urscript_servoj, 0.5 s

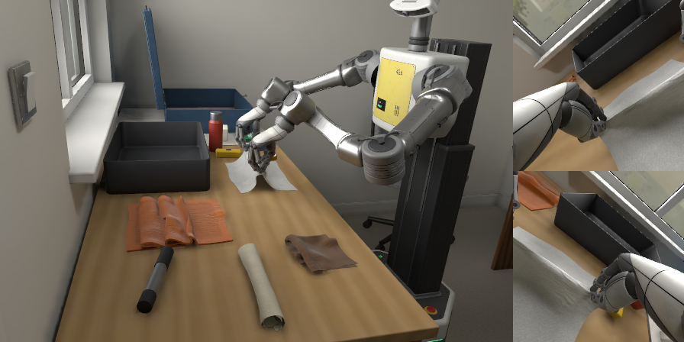R joints 50 46 -57 124 34 -93 77, 604 -137 70, -5 0 -100, 100 -2 -5, 0, tips 18 48 132, 26 61 136, 6 58 134, -11 46 60. L joints 54 42 -61 121 34 -92 78, 613 96 73, -4 0 -100, -100 3 4, 0, tips 18 -48 132, 26 -61 135, 8 -58 134, -11 -47 60. Torso joints 643. Base. Camera 963 1309 551, -25 -90 -36, -97 24 5
servoj([0.8696, 0.8006, -1.0009, 2.1644, 0.5880, -1.6249, 1.3523]) # right
rq_move(255) # right
set_thumb([0.018, 0.048, 0.132]) # right
set_index([0.026, 0.061, 0.136]) # right
set_middle([0.006, 0.058, 0.134]) # right
set_ring([-0.011, 0.046, 0.060]) # right
servoj([0.9476, 0.7392, -1.0673, 2.1145, 0.5963, -1.5973, 1.3645]) # left
rq_move(255) # left
set_thumb([0.018, -0.048, 0.132]) # left
set_index([0.026, -0.061, 0.135]) # left
set_middle([0.008, -0.058, 0.134]) # left
set_ring([-0.011, -0.047, 0.060]) # left
set_torso([0.643])
set_base([0.000, 0.000, 0.0000])

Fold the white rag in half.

servoj([0.9087, 0.8220, -0.9577, 2.2330, 0.7088, -1.7073, 1.3785]) # right
set_thumb([0.020, 0.068, 0.123]) # right
set_index([0.022, 0.044, 0.129]) # right
set_middle([0.005, 0.047, 0.128]) # right
servoj([0.9903, 0.7594, -1.0317, 2.1836, 0.7136, -1.6803, 1.3906]) # left
set_thumb([0.020, -0.068, 0.123]) # left
set_index([0.023, -0.046, 0.129]) # left
set_middle([0.006, -0.048, 0.129]) # left
set_ring([-0.011, -0.046, 0.060]) # left
set_torso([0.641])
